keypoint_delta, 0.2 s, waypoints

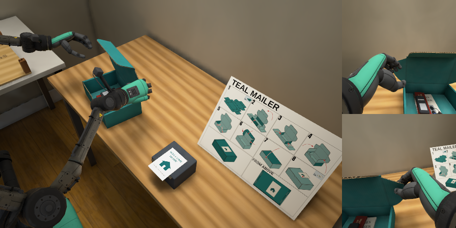R -116 657 766, 1 64 77, 93 -30 23, 0, tips 15 40 125, 21 53 126, 4 53 125, -13 53 121, -28 50 109. L -365 635 972, 77 62 -14, -51 47 -72, 37, tips 15 -21 124, 21 -72 126, 4 -72 125, -12 -73 121, -27 -75 109. Base. Camera 848, 0 73 69, 100 0 0

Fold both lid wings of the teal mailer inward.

R501500500500501499500501499t502523491i500488496m500496498r501495499l500500500 L501504540491499481495509484t500500500i500500500m500500500r500500500l500499500 B500500500
